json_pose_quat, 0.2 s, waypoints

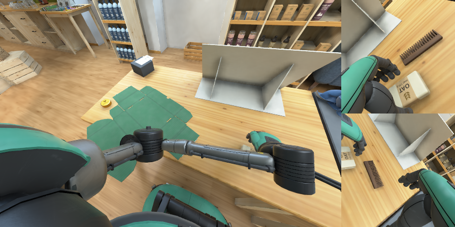R 387 -370 164, 0 0 -100, 86 50 0, 96, tips 15 -12 123, 21 106 124, 4 106 125, -13 107 122, -28 104 102. L 395 -158 42, 0 0 -100, -99 17 0, 68, tips 15 -5 124, 21 -89 126, 4 -88 125, -13 -89 121, -27 -91 108. Base. Head 24 40. Camera 177 34 471, 53 31 -79, 39 -92 -9
{"right": {"position": [0.387, -0.370, 0.164], "rotation": [0.002, 0.498, 0.867, 0.001], "gripper": 0.096, "thumb": [0.015, -0.012, 0.123], "index": [0.021, 0.106, 0.124], "middle": [0.004, 0.106, 0.125], "ring": [-0.013, 0.107, 0.122], "little": [-0.028, 0.104, 0.102]}, "left": {"position": [0.395, -0.158, 0.042], "rotation": [0.001, 0.644, -0.765, 0.003], "gripper": 0.068, "thumb": [0.015, -0.005, 0.124], "index": [0.021, -0.089, 0.126], "middle": [0.004, -0.088, 0.125], "ring": [-0.013, -0.089, 0.121], "little": [-0.027, -0.091, 0.108]}, "base": [0.000, 0.000, 0.000], "head": [0.412, 0.705]}

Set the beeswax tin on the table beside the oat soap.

{"right": {"position": [0.388, -0.369, 0.164], "rotation": [0.001, 0.498, 0.867, 0.001]}, "left": {"position": [0.398, -0.129, 0.059], "rotation": [0.002, 0.640, -0.768, 0.001], "gripper": 0.070, "thumb": [0.015, -0.004, 0.124], "middle": [0.004, -0.089, 0.125], "little": [-0.027, -0.090, 0.108]}}
